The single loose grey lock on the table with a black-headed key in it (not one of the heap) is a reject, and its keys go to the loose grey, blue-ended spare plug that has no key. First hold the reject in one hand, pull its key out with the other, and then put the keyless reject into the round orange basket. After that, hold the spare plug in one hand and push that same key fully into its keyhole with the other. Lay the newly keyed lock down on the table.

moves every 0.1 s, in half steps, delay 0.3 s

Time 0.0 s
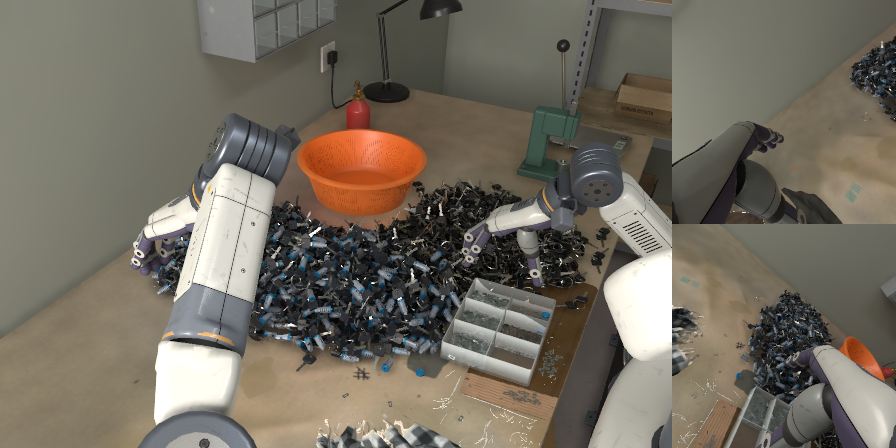C533 R570662472500600500412500548096t515488623i521606624m504606625r487607622l472604602e651670458 L458626421500600500588500452096t515512623i521394624m504394625r487393622l472396602e475612332

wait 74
Rm500498500
Ri498500500m500481499r500489501l500498501
Ri496500500m500456485r500458494l502476507
Ri495500500m502445462r502437467l506446496
Rm502459456r503449447l507439468
Ri498500500m502482469r502477457l505461455
Rl501490465
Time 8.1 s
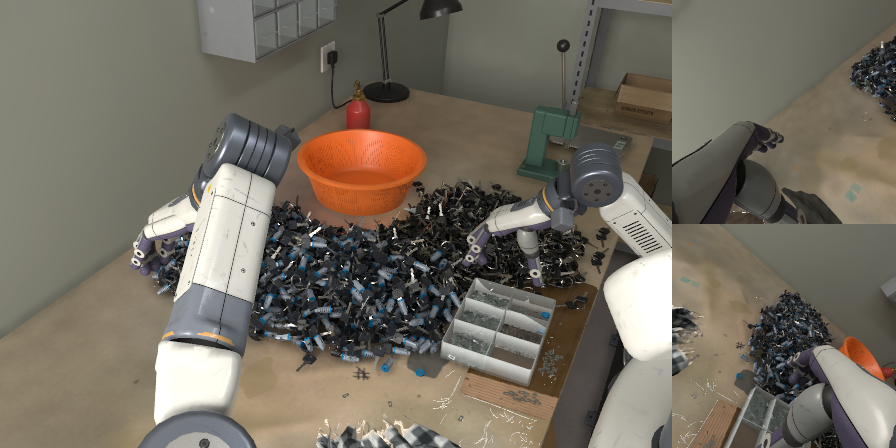C533 R570662472500600500412500548086t515488623i518605624m504572617r487577620l473589608e651670458 L458626421500600500588500452096t515512623i521394624m504394625r487393622l472396602e475612332

Rm500499494l500501484
Rm500500495r500500498
Rr500501495l501500497 Lm500502500
Rr500500498 Li498500500m500519499r500511501l500502501
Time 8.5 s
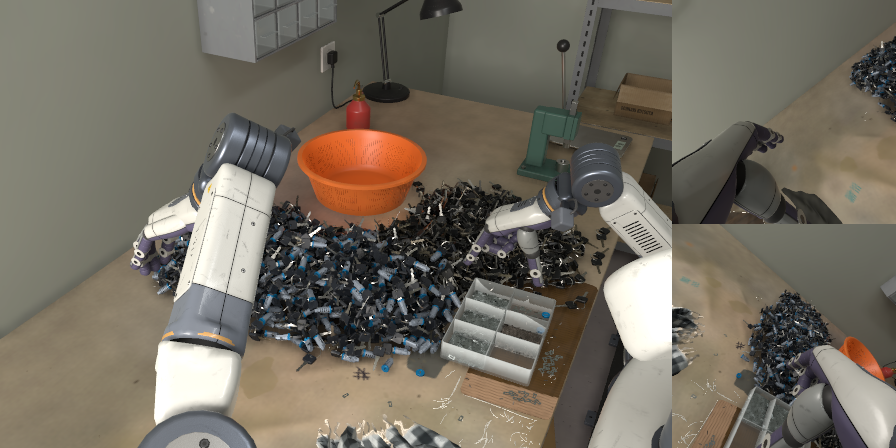C533 R570662472500600500412500548071t515488623i516605624m506543578r490539571l478539564e651670458 L458626421500600500588500452096t515512623i521394624m504394625r487393622l472396602e475612332

Rr500500498 Li496500500m500544485r500542494l502524507
Rr500500499 Li495500500m501555462r502563467l506554496
Lm502541456r503551448l507561468
Li498500500m502518469r502523457l505539455
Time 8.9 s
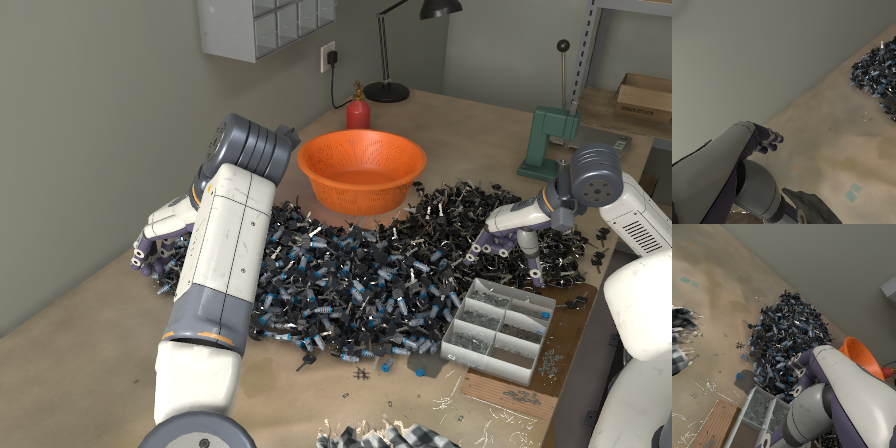C533 R570662472500600500412500548072t515488623i515605624m506543574r490540567l479539560e651670458 L458626421500600500588500452096t515512623i520394624m504406625r487401622l472398603e475612332

Lm501504487l501511465
Lm500501494l500499484
Lm500500496r500500498
Lm500500497r500500498l500499497
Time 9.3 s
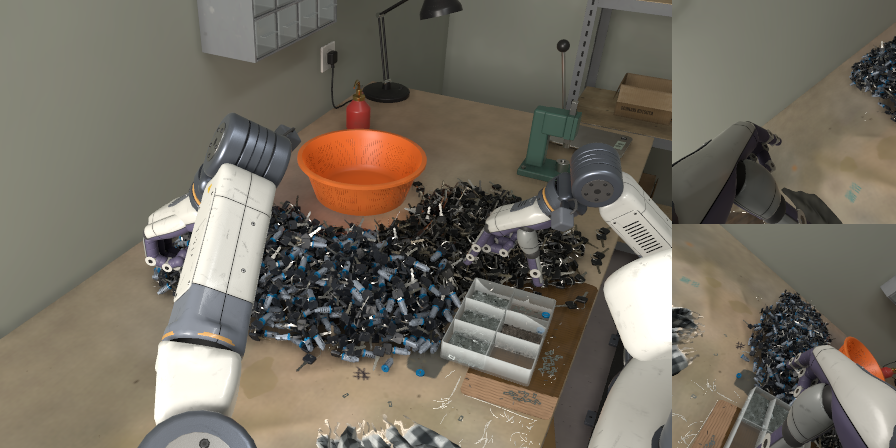C533 R570662472500600500412500548072t515488623i515605624m506543574r490540567l479539560e651670458 L458626421500600500588500452071t515512623i516395624m506456580r490460572l479463570e475612332

R498502500 Lr500500498l501500498
R494504503498500500500 Lr500500498
R491506504496502501500e494506503 Lr500500498
R487508505494502503500e489510504
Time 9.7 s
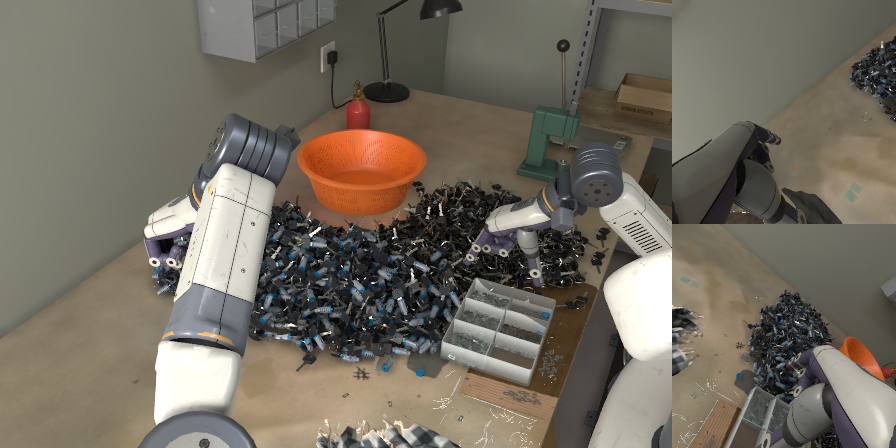C533 R570662472500600500412500548072t515488623i515605624m506543574r490540567l479539560e651670458 L458626421500600500588500452072t515512623i515394624m506457575r490460569l478461560e475612332

R483510507494502503500e487514505
R479514508493502503500e487514505 Lr500499499
R475518509491502504500e483514505
R469520508491504504500e481518506
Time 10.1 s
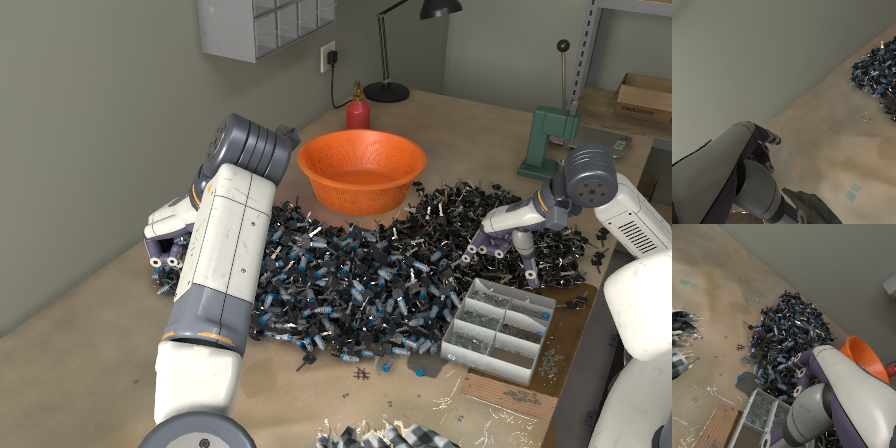C533 R568663473499600497413501549072t515488623i515605624m506543574r490540567l479539560e650670459 L458626421500600500588500452072t515512623i515394624m506457575r490461567l479461559e475612332

R465522509491504504500e475518507
R459526508489504504500e473518509
R455530509489502504500e469520510
R449530508489502504500e465518511
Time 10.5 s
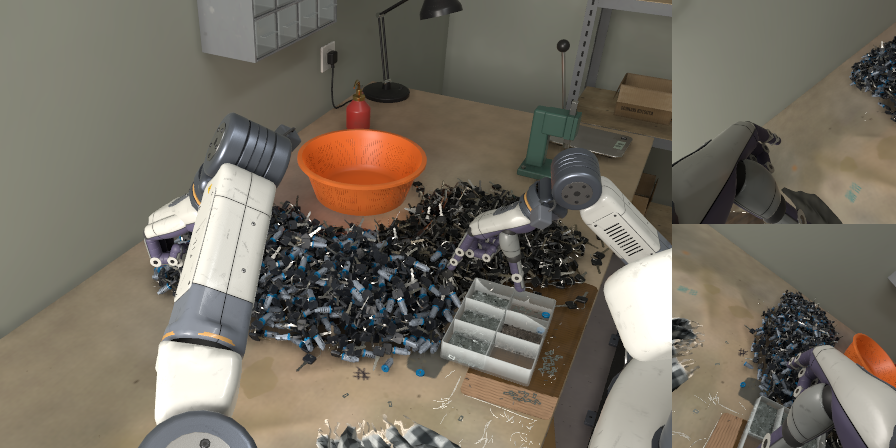C533 R562667475497600492414501551072t515488623i515605624m506543574r490540567l479539560e647673460 L458626421500600500588500452072t515512623i515394624m506457575r490460566l479461559e475612332

R444532507489502504500e461518512
R442534503488502502500e460516512
R437536502490502502500e456518513
R433536499490502500500e452514515
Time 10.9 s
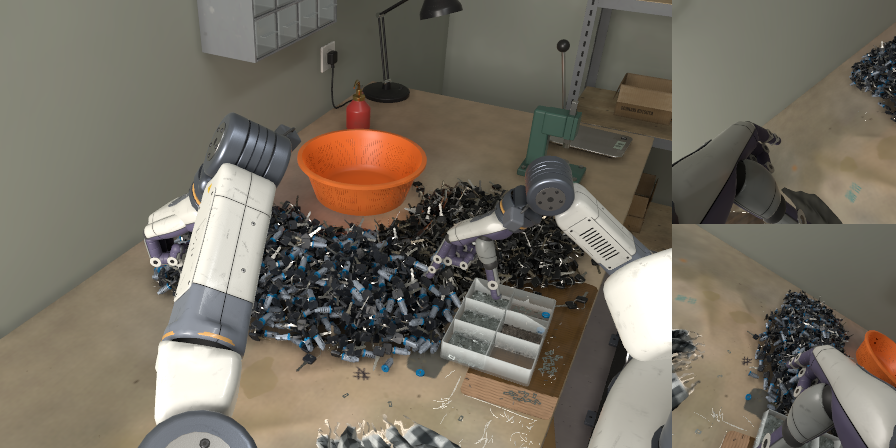C533 R553672476494599484415503552072t515488623i515605624m506543574r490540567l479539560e641676462 L458626421500600500588500452072t515512623i515394624m506457575r490460566l479461559e475612332

R428538496492502500500e448512516
R427538494494502499500e448510514
R425538490496500499500
R424538488497500496500
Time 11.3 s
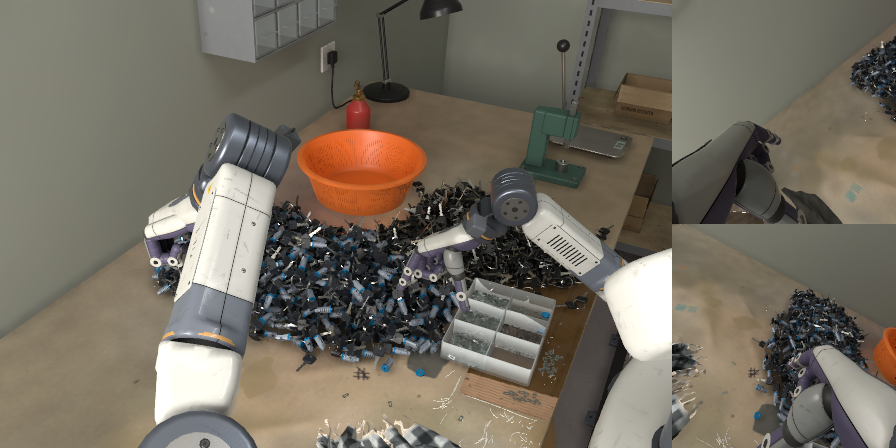C533 R541679476494597477415507553072t515488623i515605624m506543574r490540567l479539560e633679465 L458626421500600500588500452072t515512623i515394624m506457575r490460566l479461559e475612332

R424538488499498494500e440496518
R424536486501498494500e443490519
R426536486503498493500e445484519
R430536485507500495500e446482517
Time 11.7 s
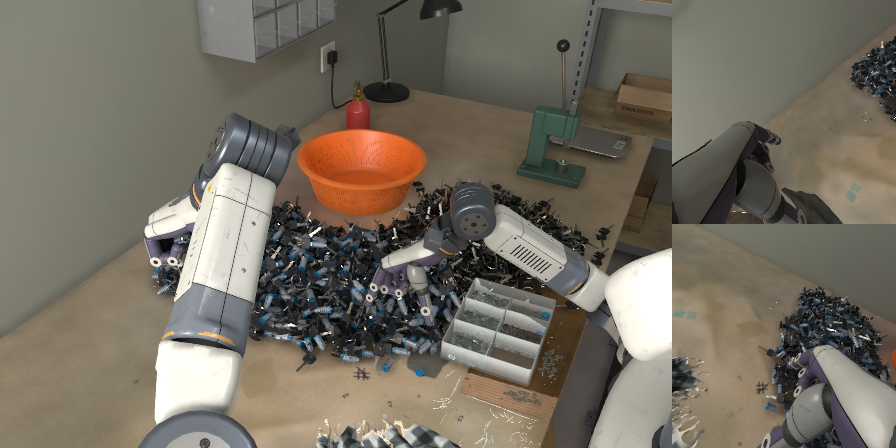C533 R527686474496596474415510552072t515488623i515606624m506543574r490540567l479539560e622680468 L458626421500600500588500452072t515512623i515394624m506457575r490460566l479461559e475612332

R434536486509500494500e448480514
R439534489511500494500e448476514
R442532495513498491500e448472514
R447530498517498491500e450468514
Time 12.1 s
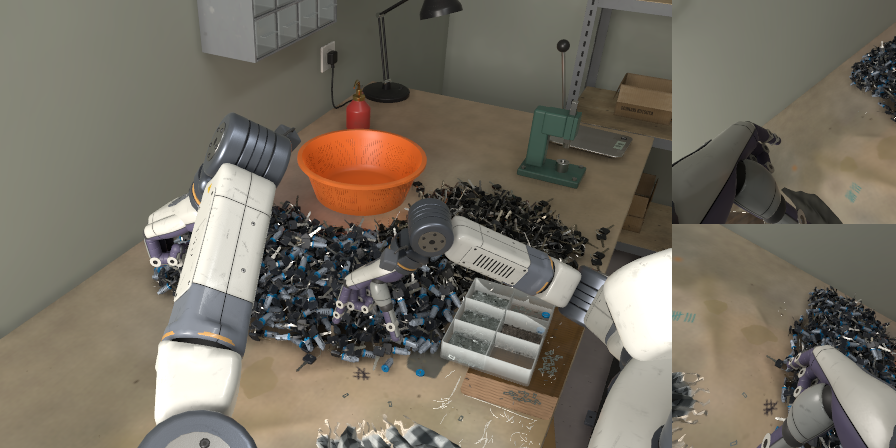C533 R513693471501597477416513552072t515488623i515606624m506543574r490540567l479539560e611677471 L458626421500600500588500452072t515512623i515394624m506457575r490460566l479461559e475612332

R451528501519498492500e454466513
R456524506519500494500e458464512
R463522511519500494500e459464510
R469518516521502494500e463462509
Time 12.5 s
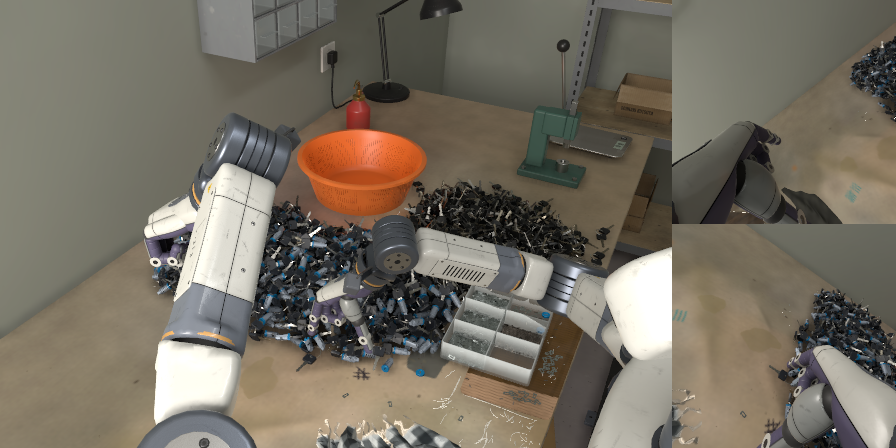C533 R502700471507599485416514552072t515488623i515606624m506543574r490540567l479539560e601672474 L458626421500600500588500452072t515512623i515394624m506457575r490460566l479461559e475612332

R473516519521500494500e469462508
R476512523521500494500e473462507
R480508524519500494500e473464505
R483506528520502496500e476466505
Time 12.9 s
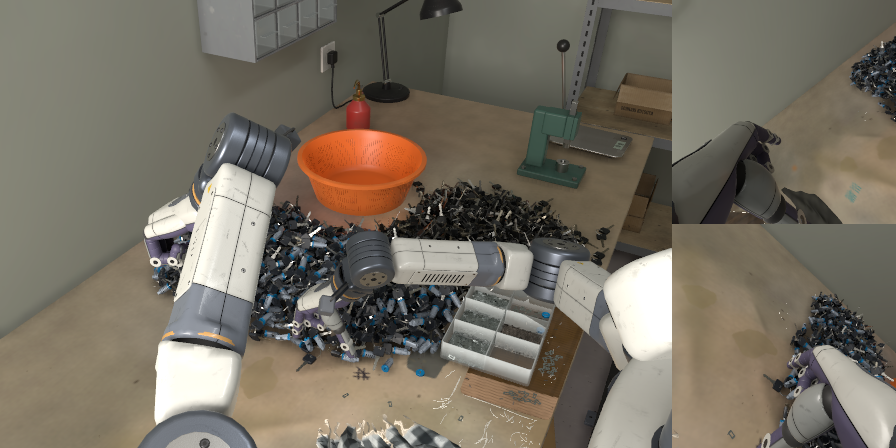C533 R496704474511599499416510554072t515488623i515606624m506543574r490540567l479539560e593666476 L458626421500600500588500452072t515512623i515394624m506457575r490460566l479461559e475612332

R487504529520502496500e480468504
R489502529518502497500e484472503
R493500526516502497500e488474502
R494500523514502497500e490478502
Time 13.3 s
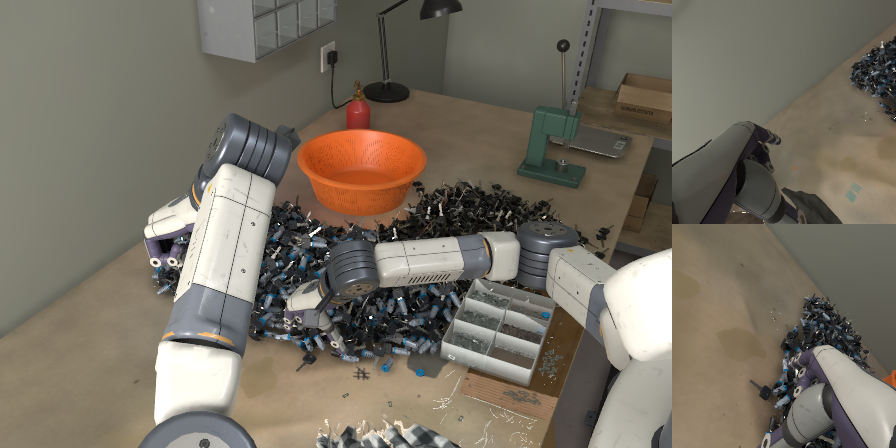C533 R492705479515598512417506555072t515488623i515606624m506543574r490540567l479539560e587659477 L458626421500600500588500452072t515512623i515394624m506457575r490460566l479461559e475612332

R496498521512500498500e492480502
R495498517510500498500e494484501
R496498513e496488501
R500498508504500499500e498492500
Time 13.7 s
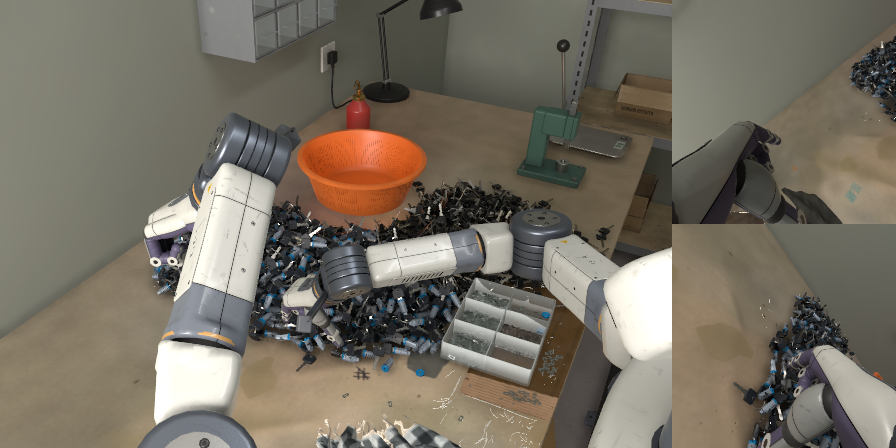C533 R491705485517596521418502557072t515488623i515606624m506543574r490540567l479539560e585653478 L458626421500600500588500452072t515512623i515394624m506457575r490460566l479461559e475612332

R501500504
hold
hold
hold
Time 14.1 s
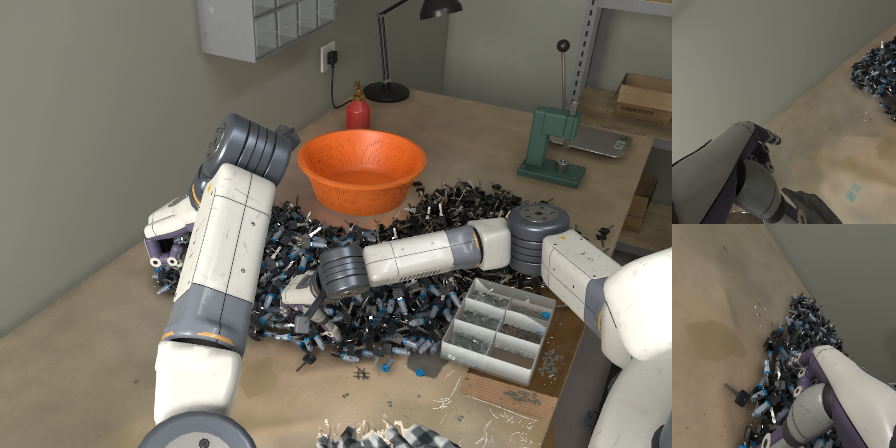C533 R490705487518595525418500557072t515488623i515606624m506543574r490540567l479539560e583651478 L458626421500600500588500452072t515512623i515394624m506457575r490460566l479461559e475612332

hold
hold
hold
hold
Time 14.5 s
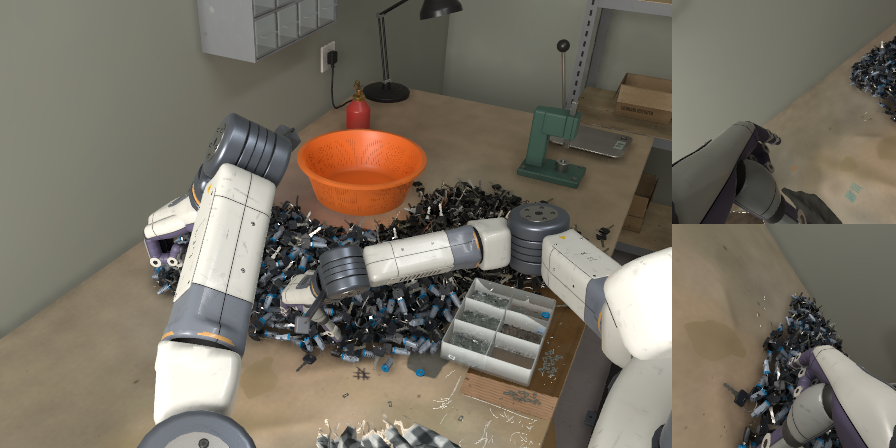C533 R490705487518595525418500557072t515488623i515606624m506543574r490540567l479539560e583651478 L458626421500600500588500452072t515512623i515394624m506457575r490460566l479461559e475612332

hold
hold
hold
hold
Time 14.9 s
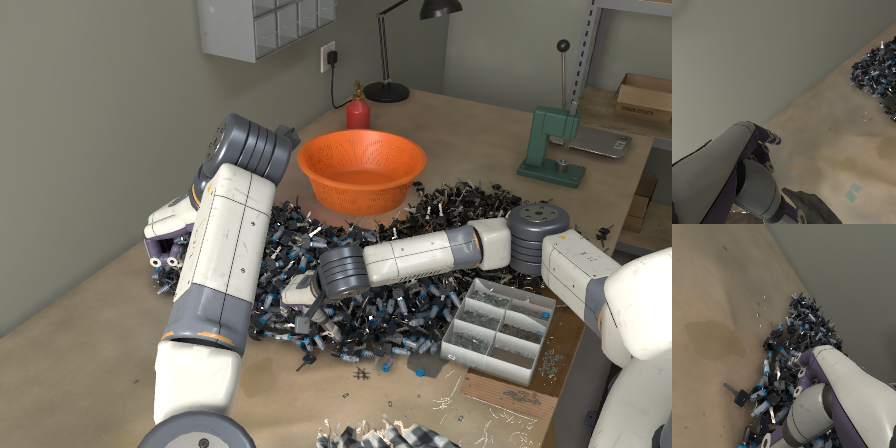C533 R490705487518595525418500557072t515488623i515606624m506543574r490540567l479539560e583651478 L458626421500600500588500452072t515512623i515394624m506457575r490460566l479461559e475612332

hold
hold
hold
hold
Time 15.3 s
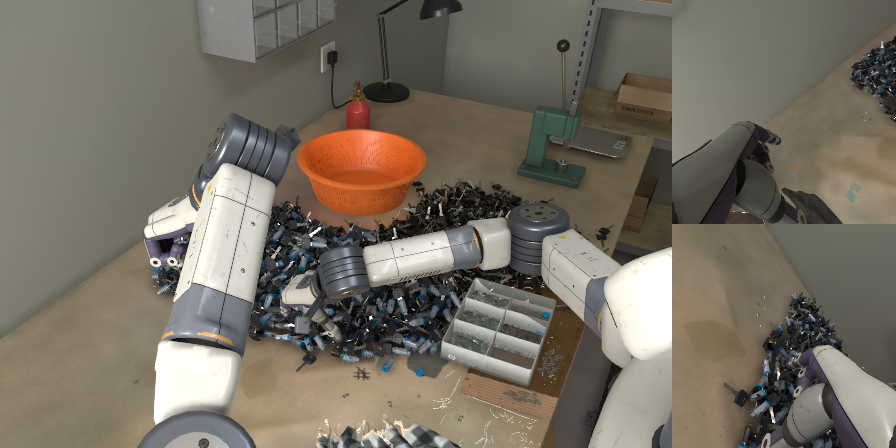C533 R490705487518595525418500557072t515488623i515606624m506543574r490540567l479539560e583651478 L458626421500600500588500452072t515512623i515394624m506457575r490460566l479461559e475612332

hold
hold
hold
hold
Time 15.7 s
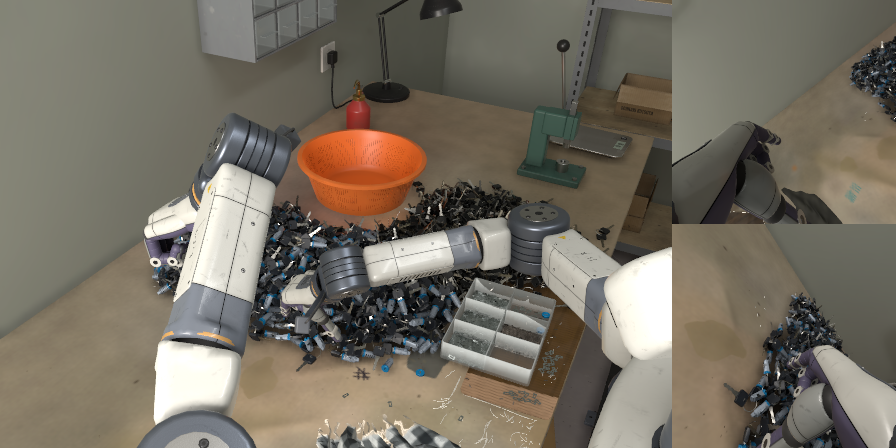C533 R490705487518595525418500557072t515488623i515606624m506543574r490540567l479539560e583651478 L458626421500600500588500452072t515512623i515394624m506457575r490460566l479461559e475612332

hold
hold
hold
hold
hold
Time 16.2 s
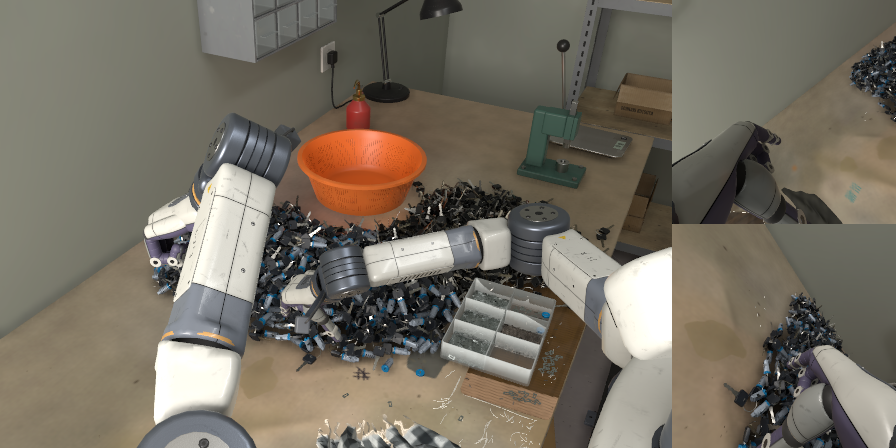C533 R490705487518595525418500557072t515488623i515606624m506543574r490540567l479539560e583651478 L458626421500600500588500452072t515512623i515394624m506457575r490460566l479461559e475612332

hold
hold
hold
hold
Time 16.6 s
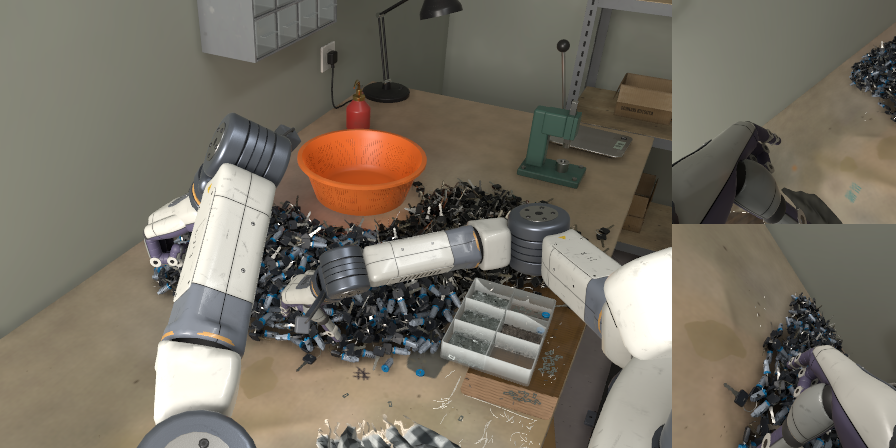C533 R490705487518595525418500557072t515488623i515606624m506543574r490540567l479539560e583651478 L458626421500600500588500452072t515512623i515394624m506457575r490460566l479461559e475612332

hold
hold
hold
hold
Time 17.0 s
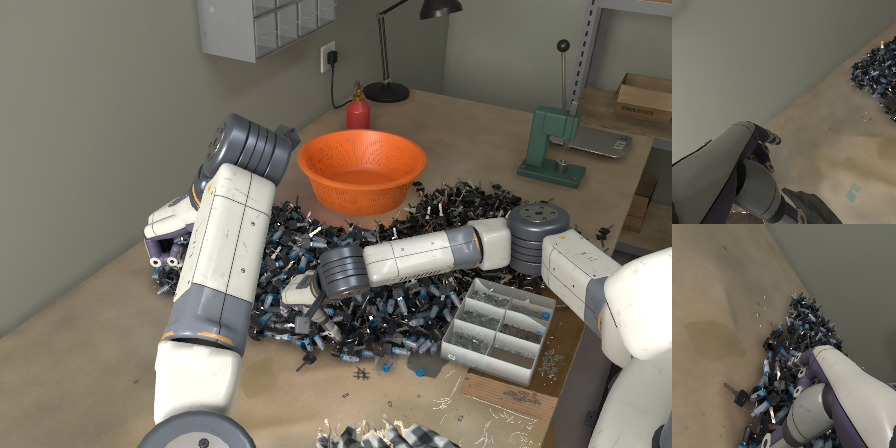C533 R490705487518595525418500557072t515488623i515606624m506543574r490540567l479539560e583651478 L458626421500600500588500452072t515512623i515394624m506457575r490460566l479461559e475612332

hold
hold
hold
hold
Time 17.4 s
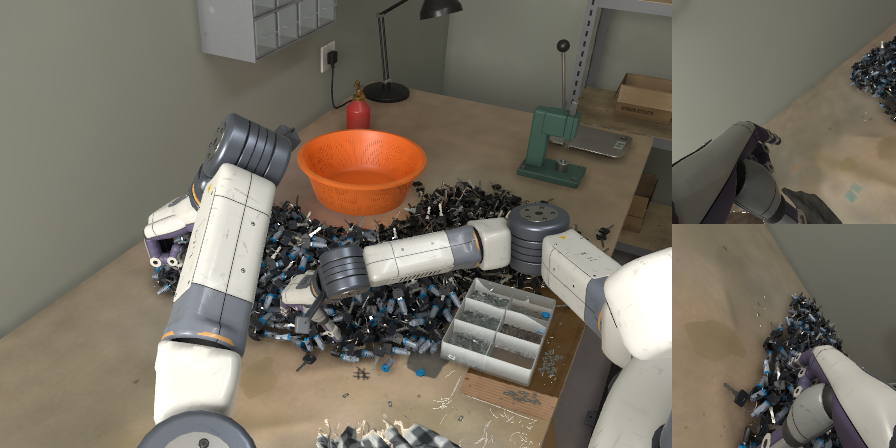C533 R490705487518595525418500557072t515488623i515606624m506543574r490540567l479539560e583651478 L458626421500600500588500452072t515512623i515394624m506457575r490460566l479461559e475612332

hold
Rt500503501i500497501 L499500494506500499500t500497501i500503501
R500502500t500512501i500489501 L498498488511498496500t500488501i500511501
R498504500i500489501 L496498478519498492500i500511501
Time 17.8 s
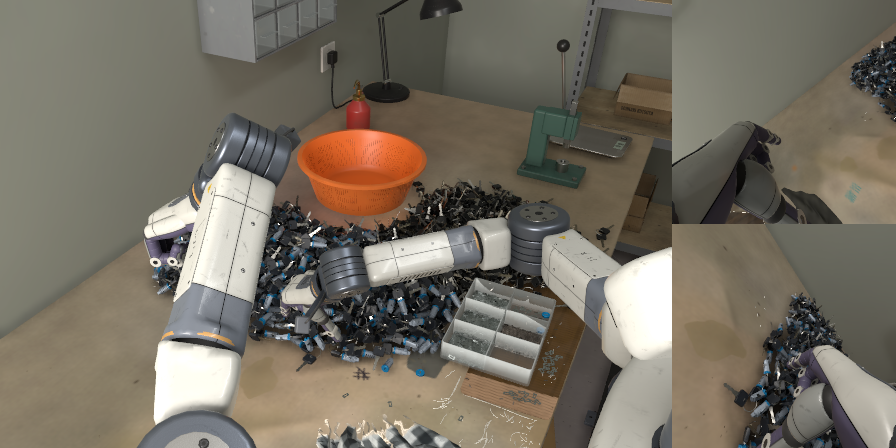C533 R490705487518595525418500557072t515488623i515606624m506543574r490540567l479539560e583651478 L458626421500600500588500452072t515512623i515394624m506457575r490460566l479461559e475612332

R498504500500502500500t500511500i500487497 L495496473525498491500t500487500i500513500
R498506500t500509496i500487489 L491498465530496488500t500489500i500513500
Rt500511489i500486483 L491498463536496487500t500487500i500513500
R500506498t501512483i501489486 L492498461538496485500t500486500i500513500
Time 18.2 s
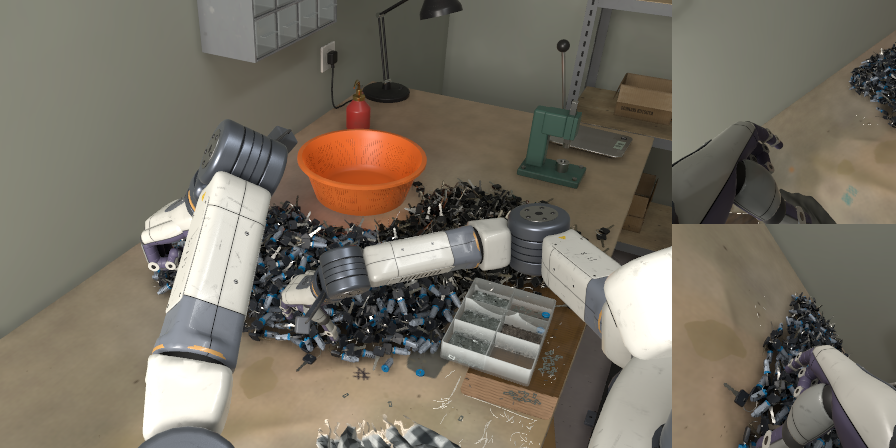C533 R490705487518595525418500557056t515498625i516595625m506543574r490540567l479539560e583651478 L457626419502600506588501452057t515502625i515405625m506457575r490460566l479461559e473613328

R500508498t501510486i501490493 L492498459538496487500t500489500i500505500
R500510500t501511492i501497498 L492498459538496485500t500497500i500505500
R498512500500500502500t500503498i501496500 L492498459538496485500t500498500
R498514500t500505499i500498500 L492498461538496485500t500502500i499500500
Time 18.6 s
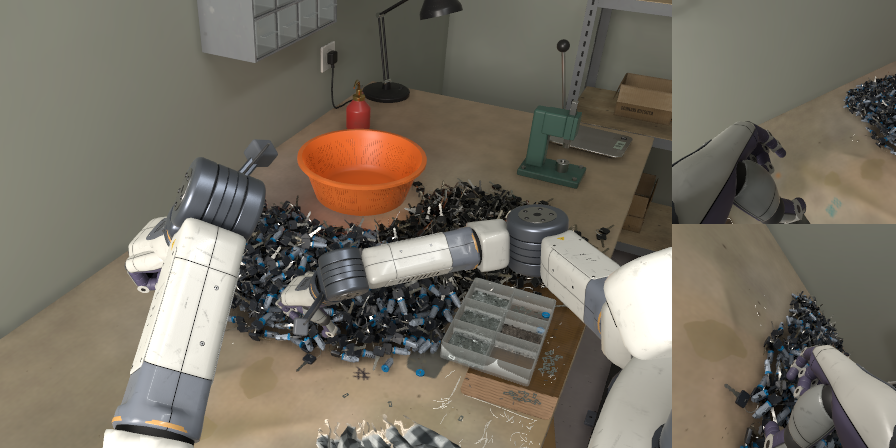C533 R490706487518595525418500557034t516512614i516578609m506543574r490540567l479539560e583652478 L456625413510595529589505455034t515488624i515420625m506457575r490460566l479461559e466622315

R498516500 L492500461538494487500t501489498i501511498m500500498r500500498l500500499e493552424
R500516500t500502499i500497499 L492500461538494487500t500498500i500501500m500500499r500500499l500500501
R500518500t501508498i502491497m500500498r500500497l500500498 L492500461538496487500t500486498i501513498m500500499r500500499l500500499
R500520500t500500499i500497500m501500500r500500499l500500499 L492500461540496486500t499503501i499496501m500500501r500500501l500500501
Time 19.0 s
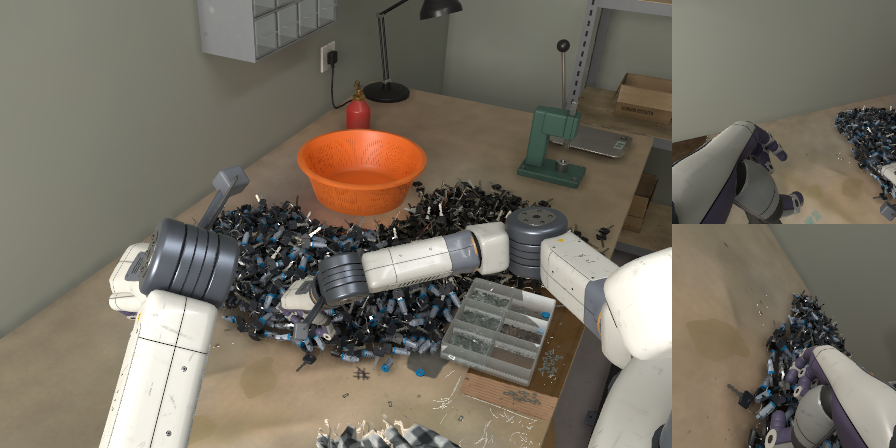C533 R490709487517595525418500557023t517520607i517572608m506543574r490540567l479539560e583653478 L455624406517584552591507459028t515483624i515424625m506457575r490460566l479461559e463632301

R500522500t500499501i499503501m500500501l500500501 L492502461540496486500
R500522500l500500501 L492502461538496485500
R500522500 L493502463538496485500
R500524500i500501500 L493502463538496487500
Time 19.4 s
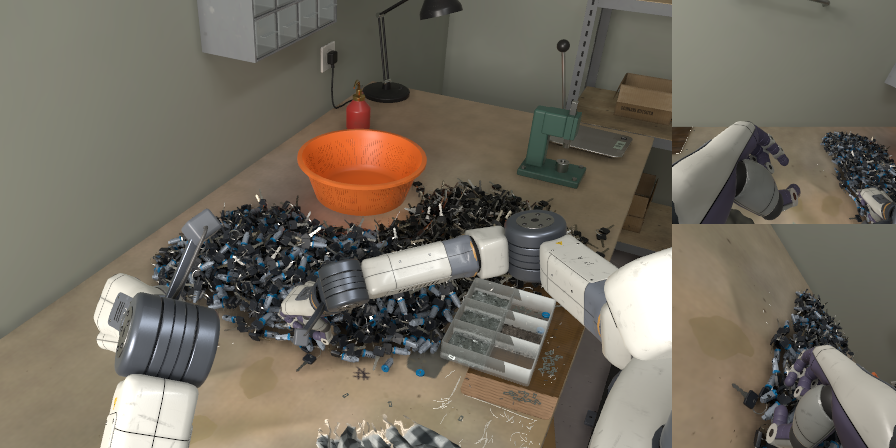C533 R490712487517595525418500557013t517526605i518565606m506543573r490540565l479539558e583654477 L454624399522566572593508464014t515474623i516433624m506457573r490460565l479461559e463642288

R500526500 L493502463538496487500
R500526500 L493502463538496487500
R500526500 L493502465538496487500e529544448
R500528500e493508497 L495502464538496487500
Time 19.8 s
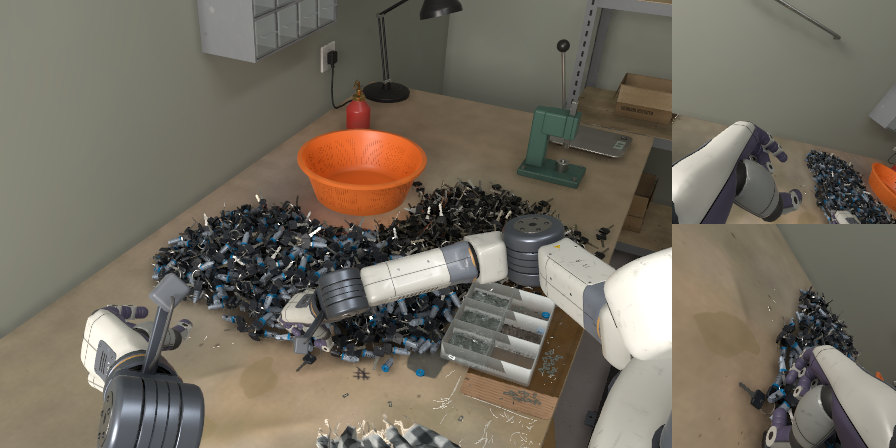C533 R490716487517595525418500557019t517523607i517571607m506543574r490540566l478539559e582656477 L452623393524544587595508469024t515480625i515426625m506457574r490460566l479461560e467653276

R500528500e493506497 L495502464540496486500
R500524500 L495502464540496484500
R500522500 L496504466540496484500
R500518500 L494502467538496487500
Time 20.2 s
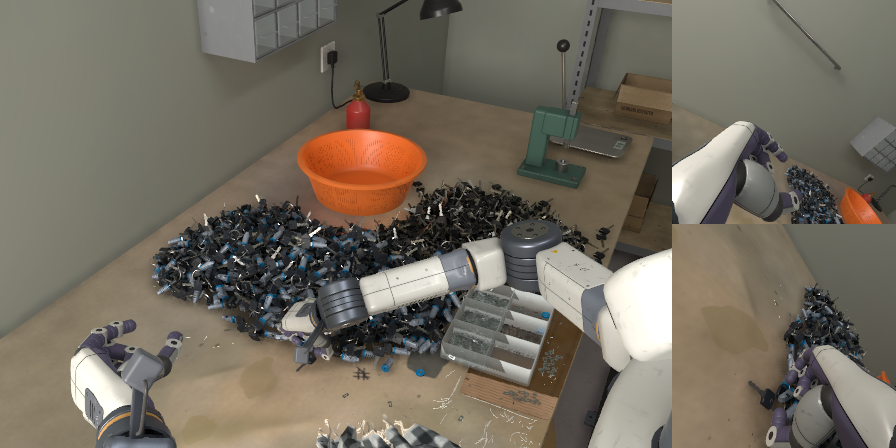C533 R490721487517595525418500557019t517523607i517571607m506543574r490540566l478539559e582658476 L451622386525518595596507474024t515480625i515426625m506457574r490460566l479461560e472662265

R500516500 L496502468538496487500
R500512500 L495502473532496488500
R500510500 L497502476529496490500
R500510500 L497500482521496494500
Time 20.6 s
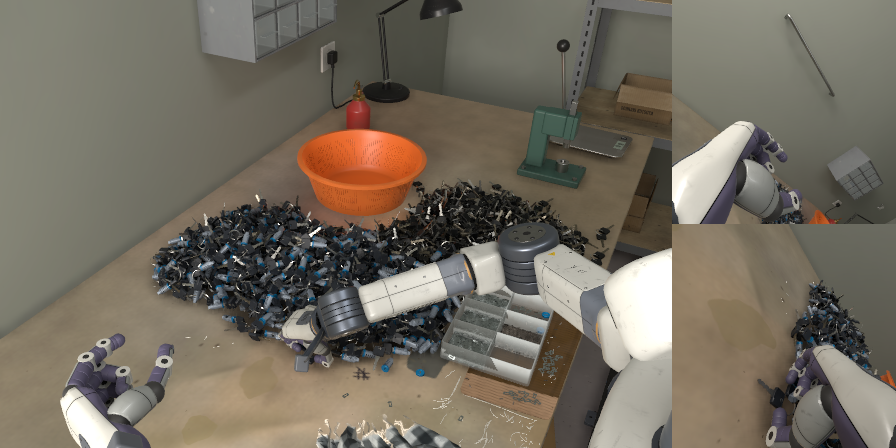C533 R490726487517595525418500557019t517523607i517571607m506543574r490540566l478539559e581659476 L450622379522491597597503478024t515480625i515426625m506457574r490460566l479461560e479673260

L498502488515498495500
R502508502
L498502498504500497500
hold
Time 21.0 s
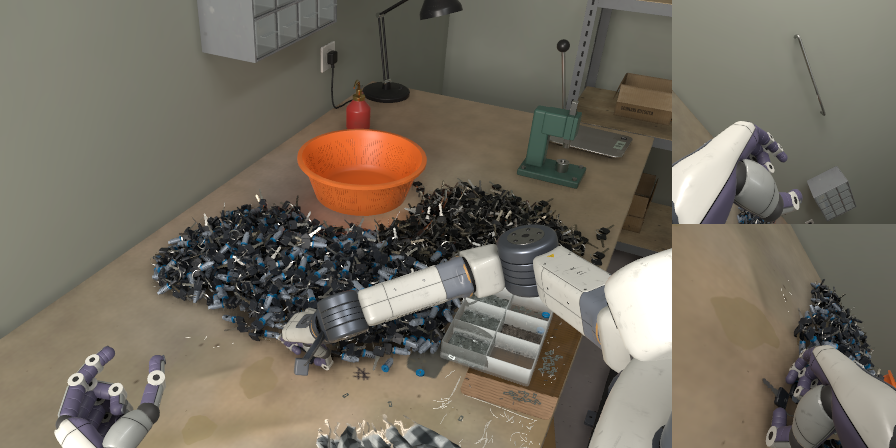C533 R489727487517595525418499557019t517523607i517571607m506543573r490540566l478539559e581660476 L449621374519471594598501481024t515480625i515426625m506457574r490460566l479461560e485686262

Rm500500502
L500500502
hold
Rm500501503 L500500502
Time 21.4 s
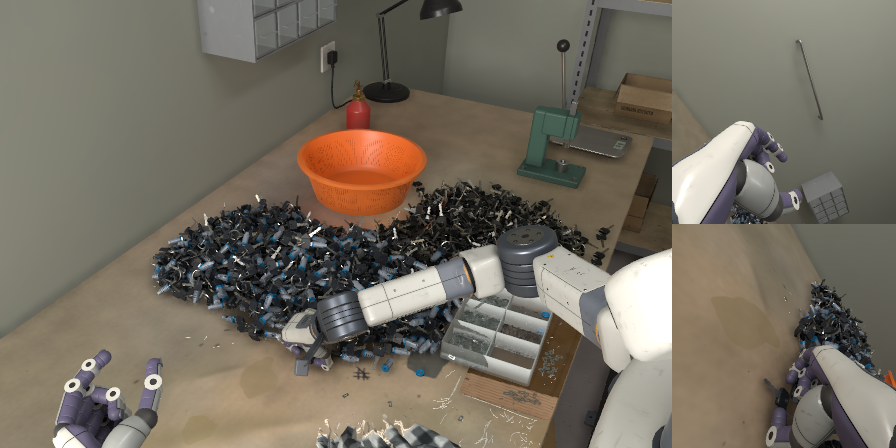C533 R489727487517595526418499557019t517523607i517571607m506543573r490540566l478539559e581660475 L449621373518467593598500481024t515480625i515426625m506457574r490460566l479461560e486688263

Rt500503499i500498500
R502506500t501505499i501495500m500500501
R502504500t501505500
Ri500495500
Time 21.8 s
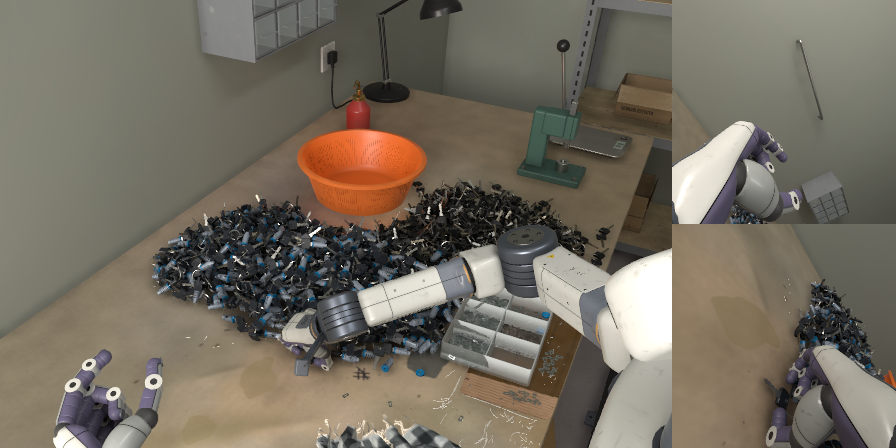C533 R489727487517595526418499557019t517523607i517571607m506543573r490540566l478539559e581660476 L449621373518467593598500481024t515480625i515426625m506457574r490460566l479461560e486688263

Rt500497500i500495500
Ri500495500
R500504502i501495500
Ri501495500
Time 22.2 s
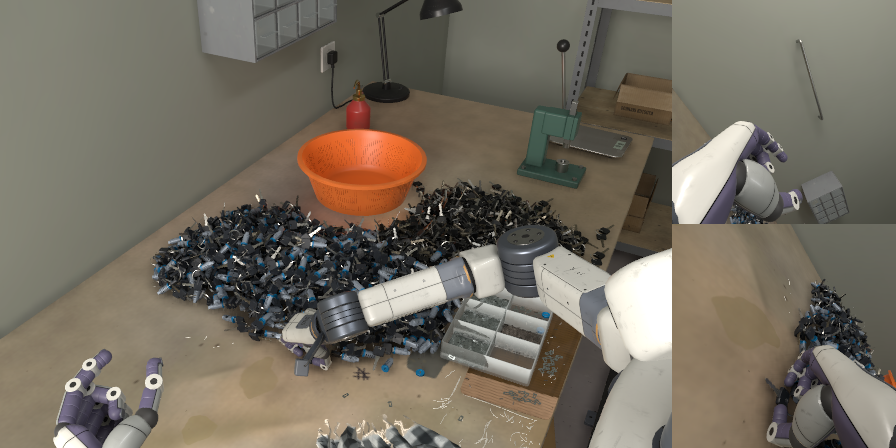C533 R489727487517595526418499557013t517527607i518566607m506544573r490540566l478539559e581660476 L449621373518467593598500481024t515480625i515426625m506457574r490460566l479461560e486688264

Ri501495500
R500504498t500501500i500499500
R499502496t500504499i500498498m500501500l500500499
R498502492t500507498i500495497m500500497r500500497l501500497
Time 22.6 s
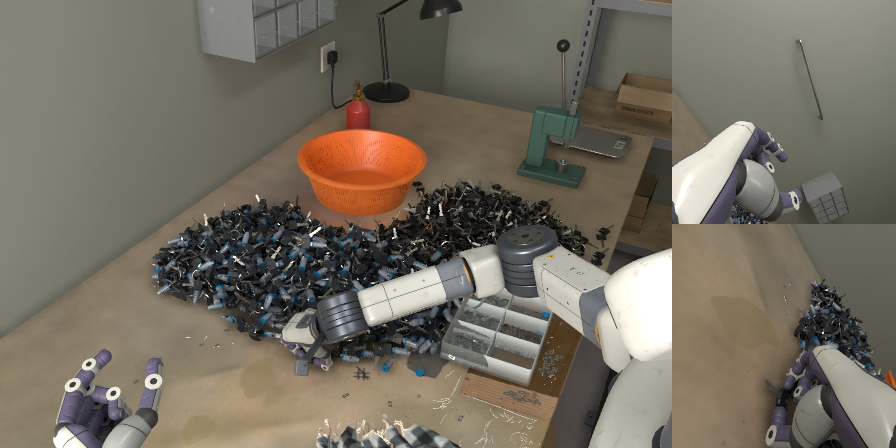C533 R489727487517595525418499557013t517524606i518560608m506543573r490540566l478539559e581660476 L449621373518467593598500481024t515480625i515426625m506457574r490460566l479461560e486688264

R496502489t501508498i501493497
R493502485m500500497r500500497l501501497
R491502483t500506497i502491496m500500497r500500497l501501498
R488502480t500507497i502490496m500500497l501500498
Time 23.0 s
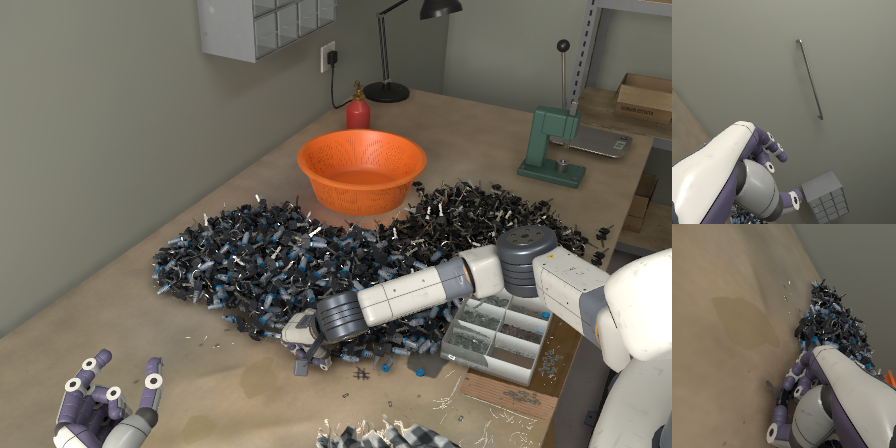C533 R489727487517595525418499558011t517526606i518560608m506544572r490540565l478539558e581660475 L449621373518467593598500481024t515480625i515426625m506457574r490460566l479461560e486688264

R485502476i502489495m500500497r500500497l500500498
R484504470
R483504467m500500497r500501497l500500498
R481504463
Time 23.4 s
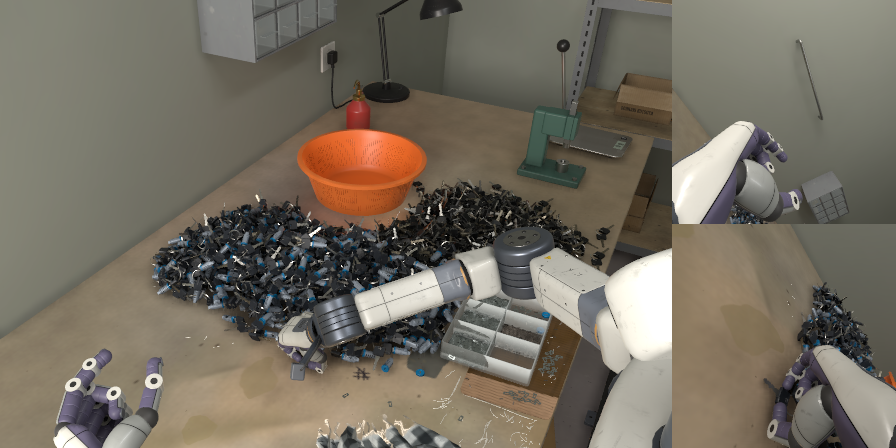C533 R488727484517595525418499557009t518528607i518561609m506544568r490540561l479540555e579661475 L449621373518467593598500481024t515480625i515426625m506457574r490460566l479461560e486688264

R478504459m500501497r500501498l500501498e467502488
R478504459
R478504459
R481504463r500501499l500501499
